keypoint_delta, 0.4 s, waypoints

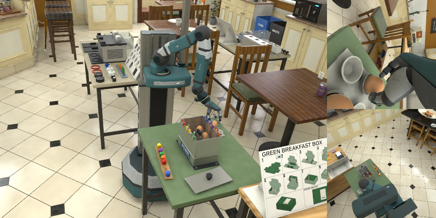R 377 984 1540, 4 84 -54, 100 0 7, 26, tips 15 18 124, 15 76 125, 7 43 74. Base. Camera 1033, 2 51 86, 100 -5 0

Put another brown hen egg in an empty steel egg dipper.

R500500500510500500489500499t500507500i500492500m500500500 B500500500
